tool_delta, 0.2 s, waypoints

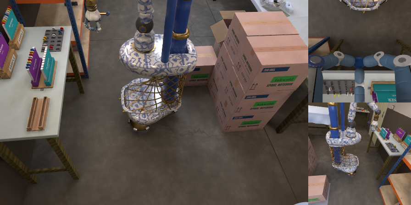R -320 965 1271, 1 100 0, -38 0 -92, 17, tips 0 -18 133, 14 8 132, -14 8 132. Base. Camera 1915, 4 80 59, 100 -6 0

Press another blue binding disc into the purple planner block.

R500500479500500500485t500504498i497496498m503497498
